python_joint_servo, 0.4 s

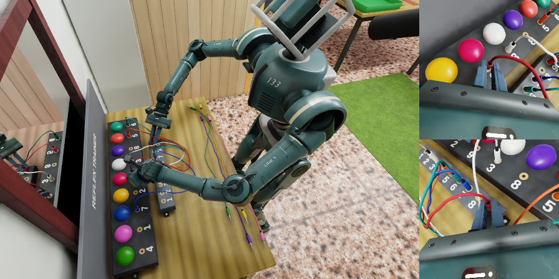R joints 61 50 -89 91 -96 23 -18, 541 -151 63, 45 58 -68, 79 -61 0, 11. L joints 64 19 -80 60 -98 34 -20, 644 13 77, 44 -57 -69, -79 -61 0, 11. Torso joints 442. Base. Camera 511 611 930, -20 -61 -76, -96 29 2
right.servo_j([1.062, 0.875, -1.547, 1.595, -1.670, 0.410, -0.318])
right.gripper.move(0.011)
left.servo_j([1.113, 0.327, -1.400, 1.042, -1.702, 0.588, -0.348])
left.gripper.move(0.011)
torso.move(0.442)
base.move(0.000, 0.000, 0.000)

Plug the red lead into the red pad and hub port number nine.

right.servo_j([1.047, 0.854, -1.557, 1.557, -1.660, 0.415, -0.338])
right.gripper.move(0.000)
left.servo_j([1.106, 0.313, -1.400, 1.012, -1.688, 0.598, -0.369])
left.gripper.move(0.000)
torso.move(0.440)
